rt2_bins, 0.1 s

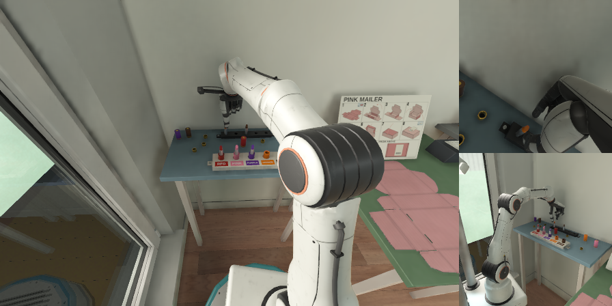R 710 276 94, 3 1 -100, 98 18 4, 21, tips 21 37 177, 21 97 178, 9 62 105, -14 57 94, -31 55 85. Base. Camera 24 168 515, 73 10 -67, 13 -99 0

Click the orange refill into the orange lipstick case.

0 127 128 125 128 128 128 215 128 128 128 128 128 128 128 128 128 128 128 128 128 128 128 128 128 128
